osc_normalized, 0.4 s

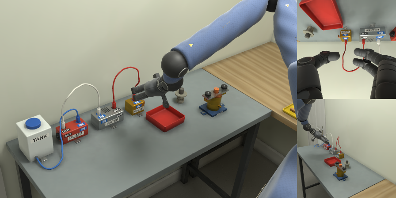R 808 -227 192, 70 -28 -66, 34 94 -5, 35, tips 0 -29 158, 15 29 160, -15 28 160. Base. Camera -104 751 1072, 56 -61 -56, -70 -71 6

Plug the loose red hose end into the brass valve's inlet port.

done
